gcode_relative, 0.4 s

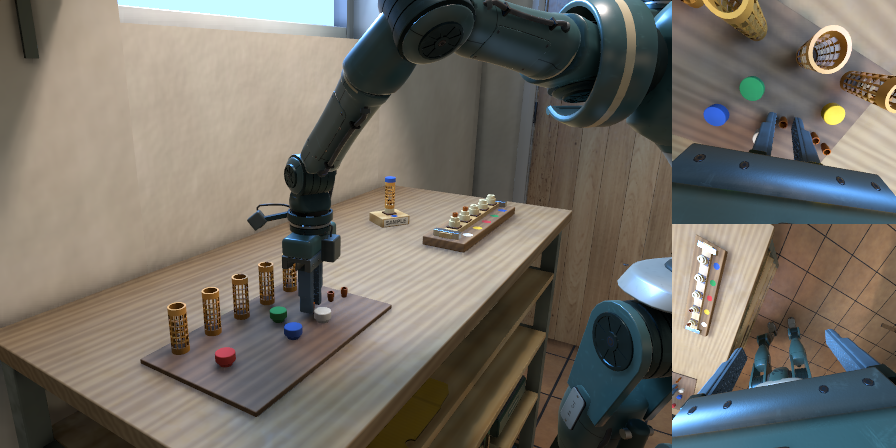R 399 -120 377, 0 0 -100, 0 -100 0, 110. L 82 615 27, 1 1 -100, 90 -43 1, 23. Base. Camera -690 648 392, 95 -9 -29, -10 -100 0

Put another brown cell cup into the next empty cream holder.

T2 G91 G1 X0.0 Y0.1 Z0.0 A-0.5 B0.0 C0.0 S10.1
